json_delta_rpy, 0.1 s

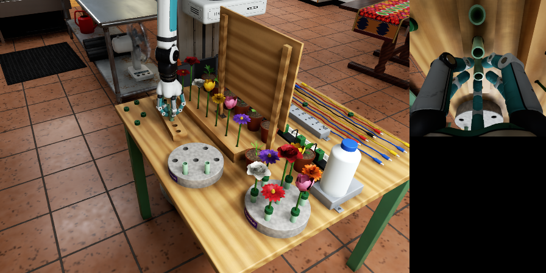R 281 -334 876, 0 0 -100, 88 47 0, 30, tips 0 -23 146, 23 -7 146, 14 19 146, -14 19 147, -22 -7 146. Base. Camera 1276 -750 1578, -68 40 -61, 50 87 1

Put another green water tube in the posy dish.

{}
